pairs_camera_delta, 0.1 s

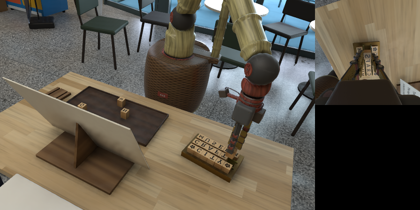R 246 129 812, -8 80 60, -60 44 -67, 25. Base. Camera 668, 7 -81 -59

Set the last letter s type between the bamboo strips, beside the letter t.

position x=+9 y=+9 z=+0 rotation rx=-0.5 ry=-1.2 rz=-1.0 grip=-25 | base forward=+0 left=+0 turn_left=+0.0
